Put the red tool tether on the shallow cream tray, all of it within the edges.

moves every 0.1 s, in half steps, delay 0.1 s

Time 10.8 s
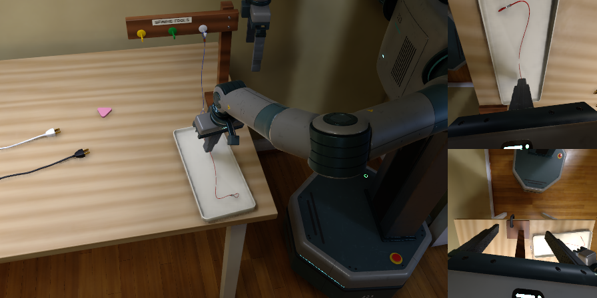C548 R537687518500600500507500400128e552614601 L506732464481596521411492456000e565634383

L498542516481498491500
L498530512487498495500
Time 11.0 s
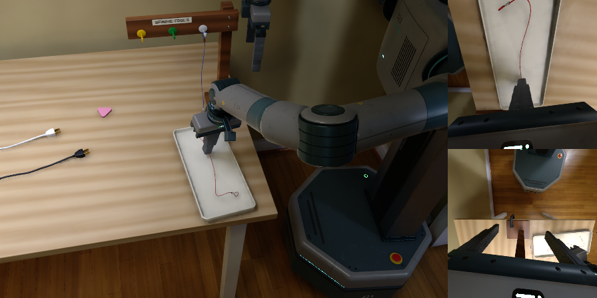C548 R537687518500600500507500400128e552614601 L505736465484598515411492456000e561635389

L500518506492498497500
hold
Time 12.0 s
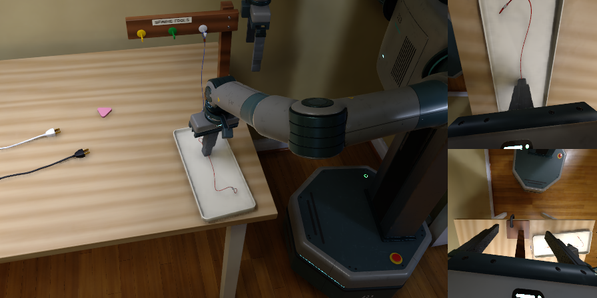C548 R537687518500600500507500400128e552614601 L505739466486599510411492455000e558637395

hold
hold
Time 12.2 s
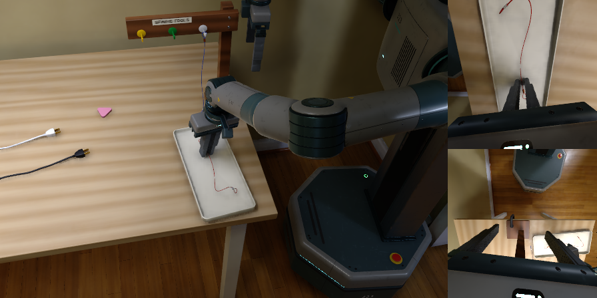C548 R537687518500600500507500400128e552614601 L505739466486599510411492455025e558637395

hold
L503496501500500500503
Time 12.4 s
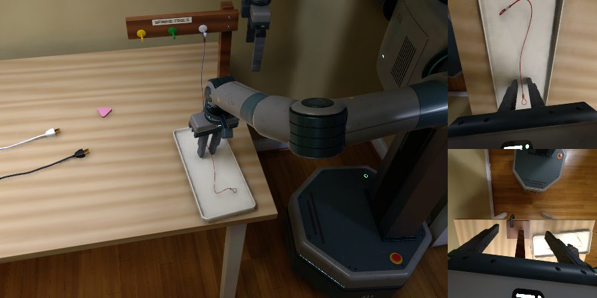C548 R537687518500600500507500400128e552614601 L505739466486599510411492455026e558637395

L504488498
L507476495500500500508
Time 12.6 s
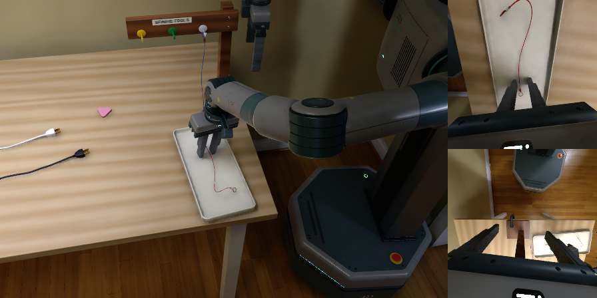C548 R537687518500600500507500400128e552614601 L505739466486599510411492455029e558637395

L510454487e511470489
L514430481500500500509
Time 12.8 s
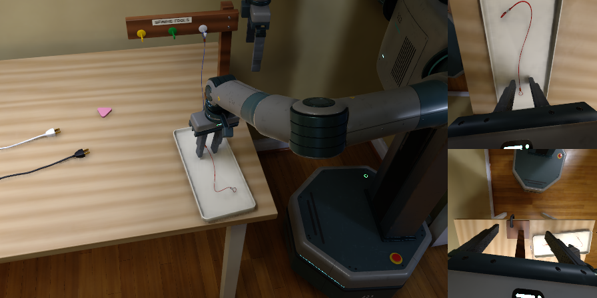C548 R537688518500600500507500400128e552614601 L506737466486599510411492455037e558636395

L519410477
L522400475500500500504
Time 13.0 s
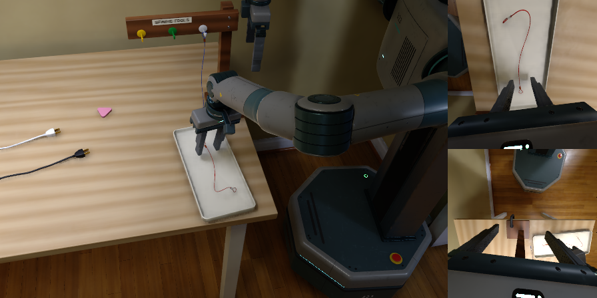C548 R537687518500600500507500400128e552614601 L506732464486599510411492455046e559633393

L519410477
L516430482
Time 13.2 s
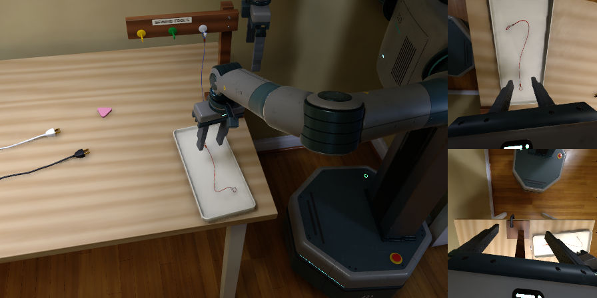C548 R537687518500600500507500400128e552614601 L508724462486598510411492455050e562628391

L511454489e513476490
hold
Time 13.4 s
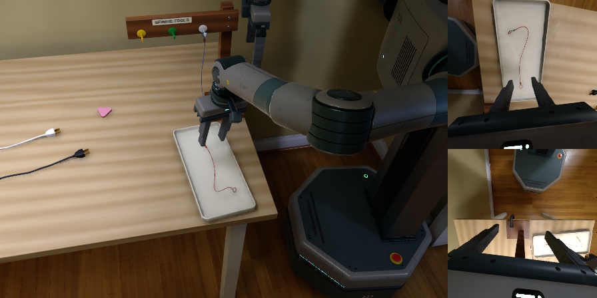C548 R537687518500600500507500400128e552614601 L509719461486598510411492455050e564625388

hold
hold
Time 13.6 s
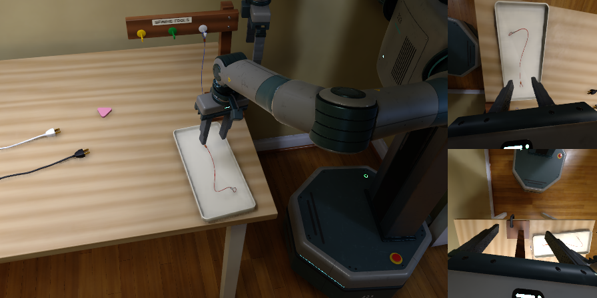C548 R537688518500600500507500400128e552614601 L509717461486599510411492455050e565623388

hold
L502498499
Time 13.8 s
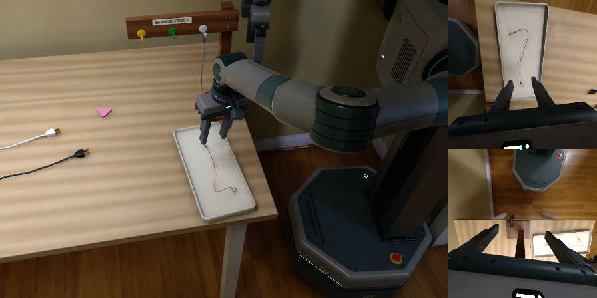C548 R537687518500600500507500400128e552614601 L509717461486599510411492455050e565623388

hold
hold
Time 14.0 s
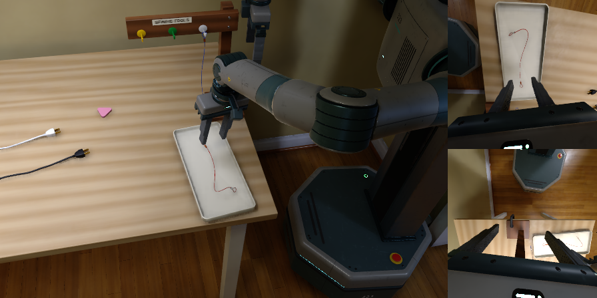C548 R537687518500600500507500400128e552614601 L509717460486599510411492455050e565623388

hold
hold
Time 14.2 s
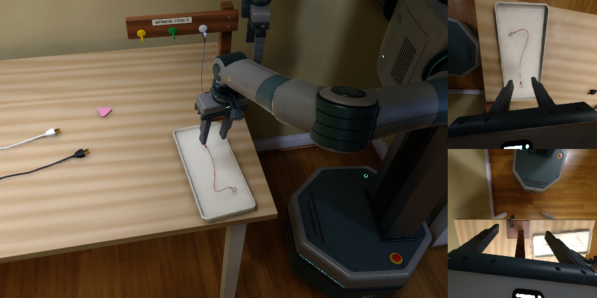C548 R537687518500600500507500400128e552614601 L509717460486599510411492455050e565623388

hold
hold
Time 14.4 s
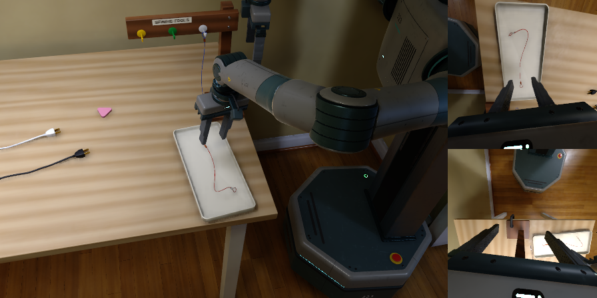C548 R537687518500600500507500400128e552614601 L509717460486599510411492455050e565623388

done
